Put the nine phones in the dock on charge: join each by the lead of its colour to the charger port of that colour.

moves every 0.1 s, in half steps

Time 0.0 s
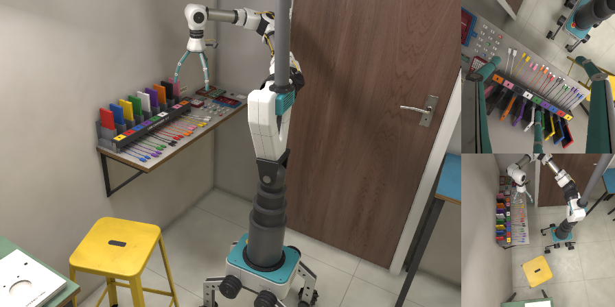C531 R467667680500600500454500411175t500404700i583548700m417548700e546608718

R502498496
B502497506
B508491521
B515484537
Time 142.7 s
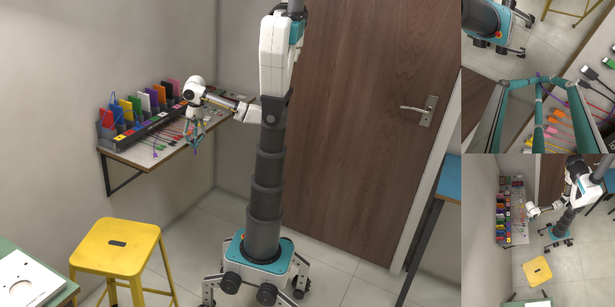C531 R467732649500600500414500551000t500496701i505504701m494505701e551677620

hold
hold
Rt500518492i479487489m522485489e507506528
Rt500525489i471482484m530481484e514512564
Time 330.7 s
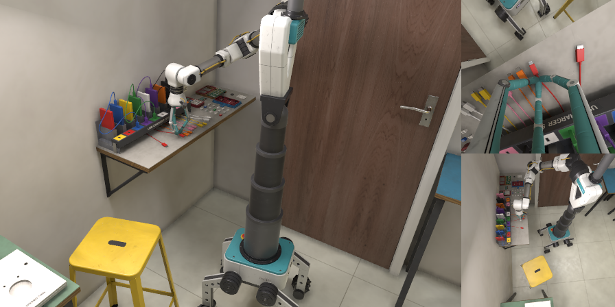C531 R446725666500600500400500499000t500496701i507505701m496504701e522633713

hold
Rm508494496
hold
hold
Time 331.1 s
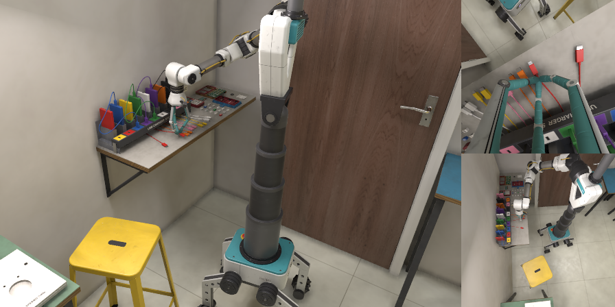C531 R446724666500600500400500499000t500496701i508505701m496503701e522633713

hold
hold
R508492516500494500500
R513486534500486500500
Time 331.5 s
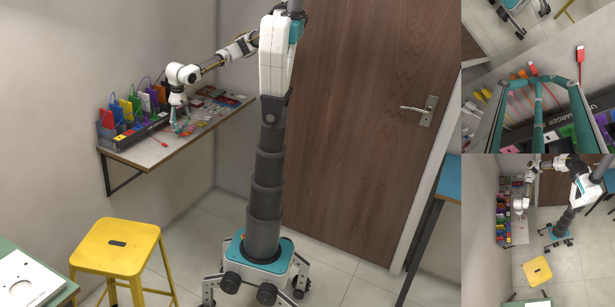C531 R446724667500600500400500497000t500496701i508505701m496503700e522632713

R525482561500474500500
R534482577500464500500
R544488589500458500500
R552496585500460502500
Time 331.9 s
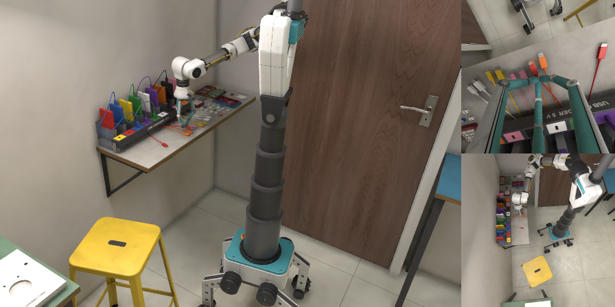C531 R452721680500600500403500477000t500496701i508505701m496503700e530627720

R563504555502476506500e573468540
R574510518504498510500e577480532
R575514478506518514500
R571516454506532516500
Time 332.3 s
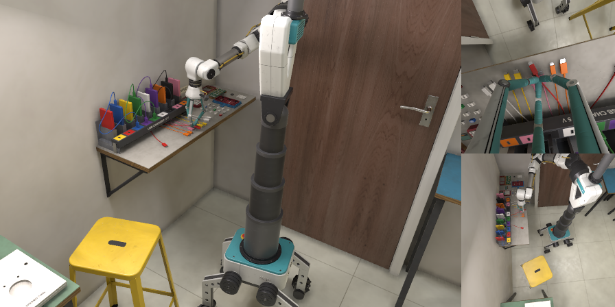C531 R463723684494600502403494476000t500496701i507505701m496503700e542623725

R563518445508534520500
R557518447509532524500
R551520455513524530500
R547520461515518534500
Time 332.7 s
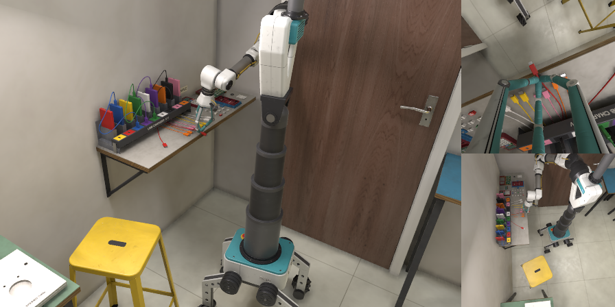C531 R472727676480597511402481492000t500496701i507505701m496503700e551628724

R545522465517514536500
R543524467519512540500
R539530469523510543500
R533532473523508545500e547550465
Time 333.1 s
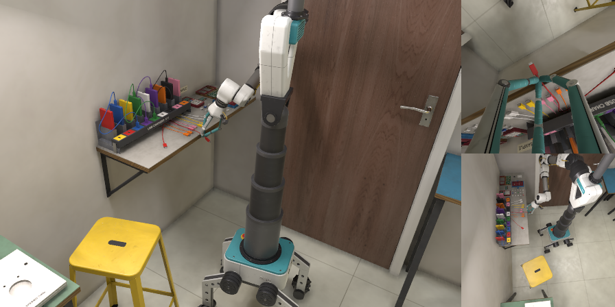C531 R477731672461589524408460496000t500496701i507505701m496504700e560636720

R520532480521504541500e535544467
R510528488519502534500e525536473
R502518494513500522500
R500508496
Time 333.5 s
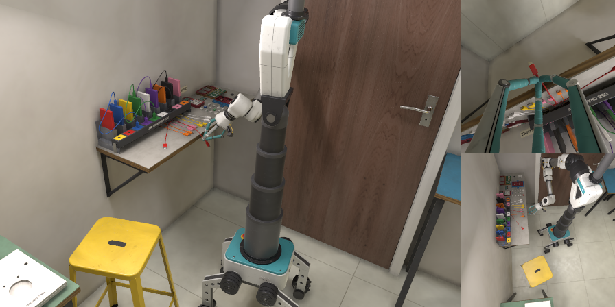C531 R478735671446578533417445492000t500496701i507505701m496503700e564644715

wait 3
Ri491494496
hold
hold
Rt500503498i494496497m504497498
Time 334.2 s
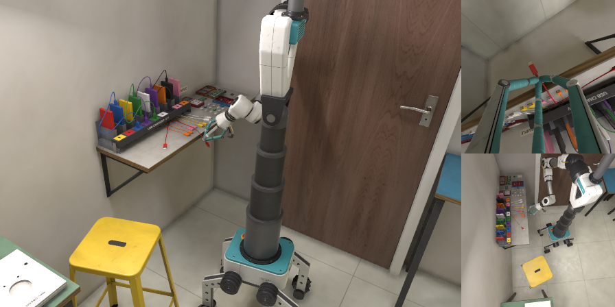C531 R478735671445577533417445492000t500496701i507505701m496503700e565644714

Rt500495499i501500498m497501499
Rt500490499i505503498m492504499
Rt500489500i506503499m491505500
Rt500493500m493504500
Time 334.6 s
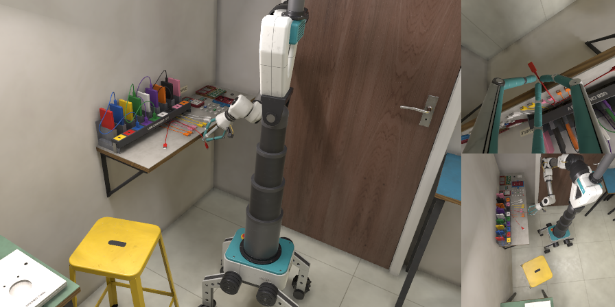C531 R478735671445577533417445492013t500486700i511507699m489506699e565644714

Rt500498500
hold
hold
hold
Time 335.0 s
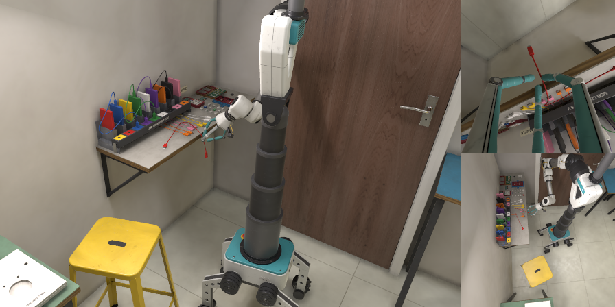C531 R478735671445577533417445492019t500484700i513508700m486508699e565644714

Rm501500500
hold
hold
hold
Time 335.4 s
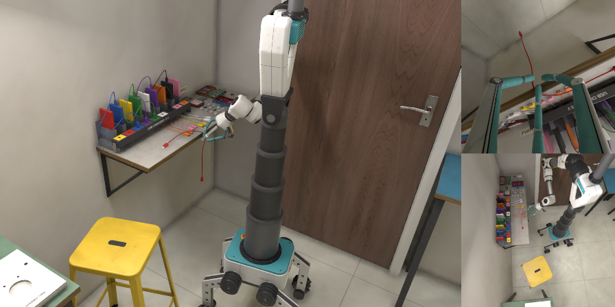C531 R478735671445577533417445492018t500484700i513508700m487508699e565644714

hold
hold
hold
hold
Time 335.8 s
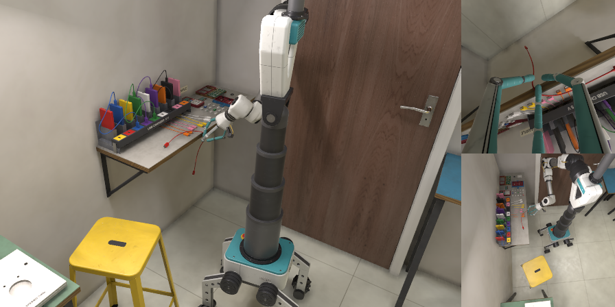C531 R478735671445577533417445492018t500484700i513508700m487508699e565644714

hold
hold
hold
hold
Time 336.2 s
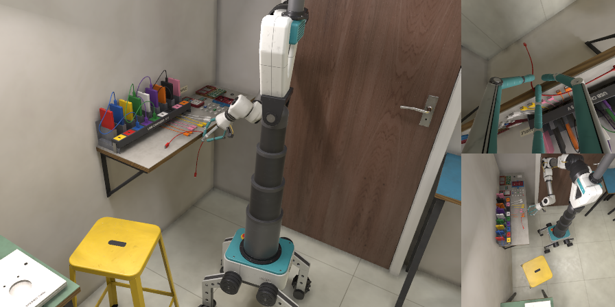C531 R478735671445577533417445492018t500484700i513508700m487508699e565644714

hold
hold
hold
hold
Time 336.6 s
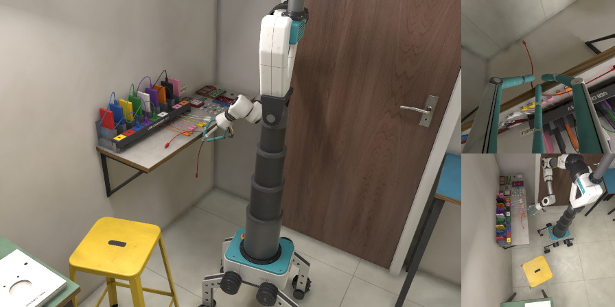C531 R478735671445577533417445492018t500484700i513508700m487508699e565644714

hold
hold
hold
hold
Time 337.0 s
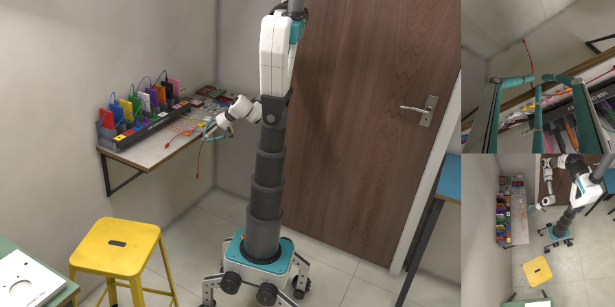C531 R478735671445577533417445492018t500484700i513508700m487508699e565644714

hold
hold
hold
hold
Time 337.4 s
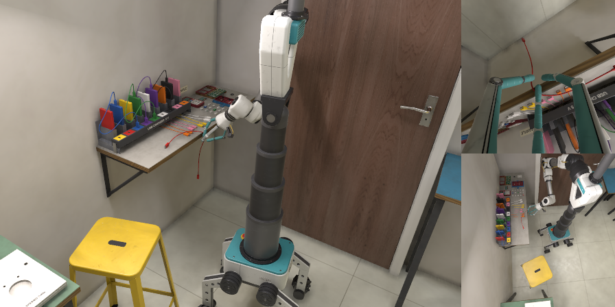C531 R478735671445577533417445492018t500484700i513508700m487508699e565644714

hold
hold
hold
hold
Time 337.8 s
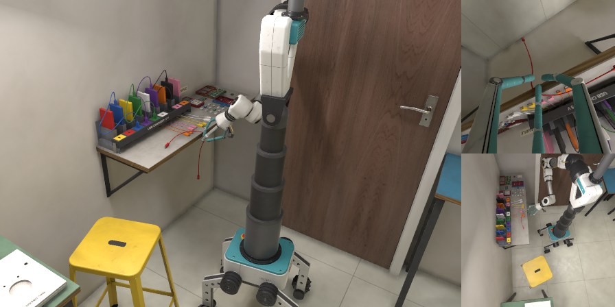C531 R478735671445577533417445492018t500484700i513508700m487508699e565644714

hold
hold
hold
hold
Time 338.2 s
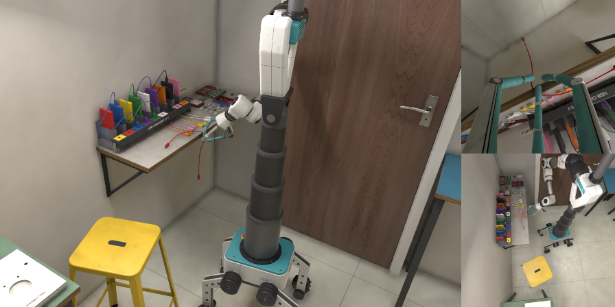C531 R478735671445577533417445492018t500484700i513508700m487508699e565644714

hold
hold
Re516502498
Re538512487
Re559522475
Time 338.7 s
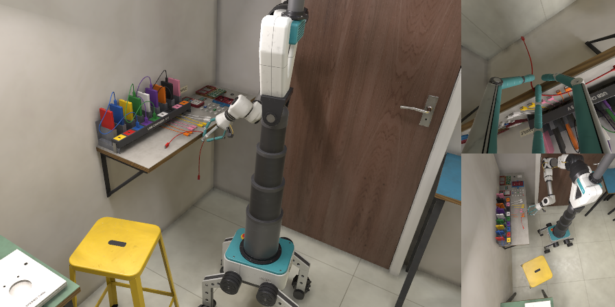C531 R478735671445577533417445492018t500484700i513508700m487508699e567645713

Re569526466
Re571528460
R500498498e571528456
Re571530450
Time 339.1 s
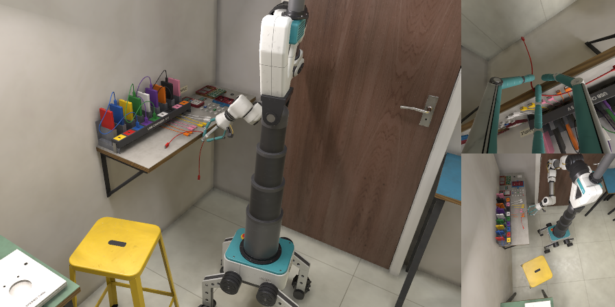C531 R478735671446577533417445492018t500484700i513508700m487508699e577650706

Re571530444
Re571530438
Re572530430
Re570530422
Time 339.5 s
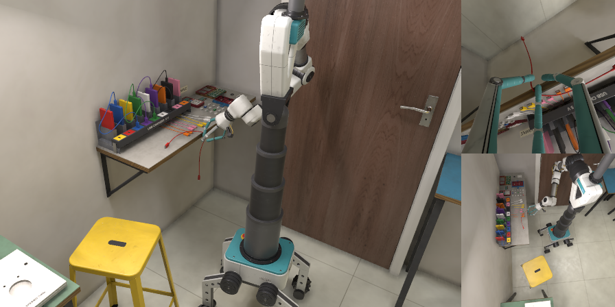C531 R478735671445577533417445492018t500484700i513508700m487508699e589656695

Re566530414
Re562530407
Re558528399
R502498500e546520413
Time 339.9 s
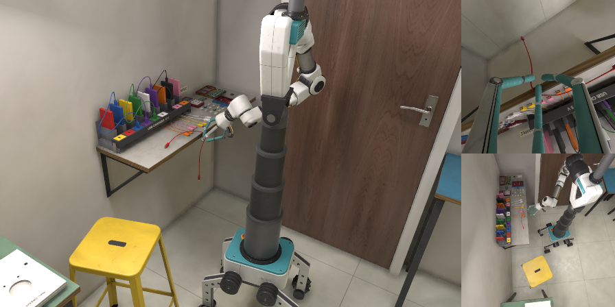C531 R478735671445577533417445492018t500484700i513508700m487508699e599662680

Re529510445
hold
hold
hold
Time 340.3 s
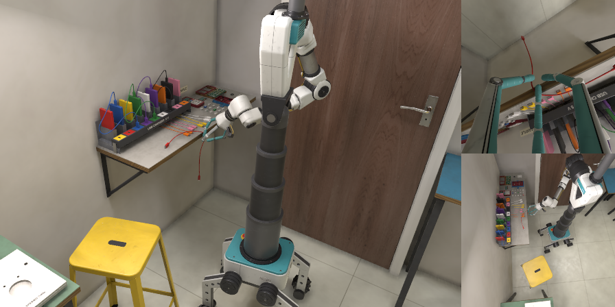C531 R478735671445577533417445491018t500484700i513508700m487508699e602663672

hold
R514488490
R530476485t500499500i501501500m499500500
R552458487502502502500
